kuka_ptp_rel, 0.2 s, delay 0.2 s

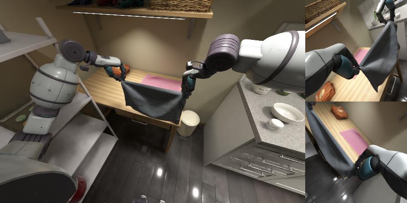R joints 112 49 -94 125 74 -73 62, 569 -78 1128, -22 -1 -97, 93 30 -22, 0, tips 19 51 152, 29 70 155, 6 67 153. L joints 38 47 2 119 73 -84 -12, 618 313 1141, 16 -13 -98, -72 66 -20, 0, tips 21 -51 152, 28 -70 155, 6 -65 152. Torso joints 532. Base. Head 12 48. Camera 152 16 1507, 65 14 -74, 21 -98 0

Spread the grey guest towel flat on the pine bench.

L: GRIP(0.3)
